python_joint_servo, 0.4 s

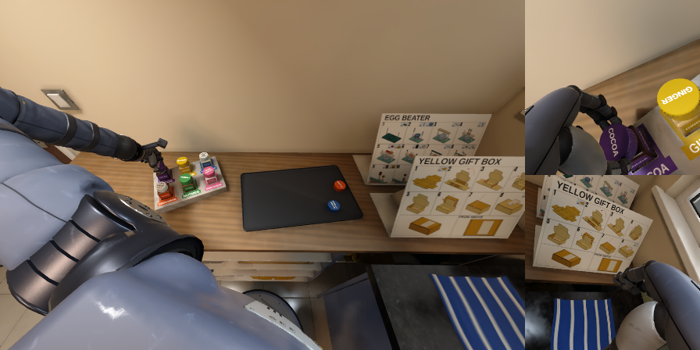R joints 58 105 -32 132 -86 73 -146, 378 -382 370, 0 0 -100, 100 0 0, 96, tips 15 -12 123, 21 106 124, 4 106 125, -13 107 122, -28 104 102. L joints 14 116 -72 106 25 -21 116, 285 669 101, 0 0 -100, -61 -79 0, 37, tips 14 -20 124, 24 -71 125, 7 -72 125, -10 -42 56, -22 -42 51. Torso joints 838. Base. Head 34 50. Camera 114 42 634, 53 35 -77, 55 -83 0
right.servo_j([1.015, 1.832, -0.566, 2.297, -1.506, 1.273, -2.544])
right.gripper.move(0.096)
right.move_thumb(0.015, -0.012, 0.123)
right.move_index(0.021, 0.106, 0.124)
right.move_middle(0.004, 0.106, 0.125)
right.move_ring(-0.013, 0.107, 0.122)
right.move_little(-0.028, 0.104, 0.102)
left.servo_j([0.252, 2.018, -1.252, 1.852, 0.445, -0.373, 2.018])
left.gripper.move(0.037)
left.move_thumb(0.014, -0.020, 0.124)
left.move_index(0.024, -0.071, 0.125)
left.move_middle(0.007, -0.072, 0.125)
left.move_ring(-0.010, -0.042, 0.056)
left.move_little(-0.022, -0.042, 0.051)
torso.move(0.838)
base.move(0.000, 0.000, 0.000)
head.move(0.585, 0.879)

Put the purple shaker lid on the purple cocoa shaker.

right.servo_j([1.013, 1.827, -0.563, 2.295, -1.509, 1.277, -2.543])
left.servo_j([0.642, 1.956, -1.550, 1.567, -0.041, 0.345, 1.675])
left.gripper.move(0.023)
left.move_thumb(0.018, -0.049, 0.116)
left.move_index(0.022, -0.058, 0.122)
left.move_middle(0.006, -0.058, 0.121)
left.move_ring(-0.010, -0.042, 0.057)
head.move(0.584, 0.879)
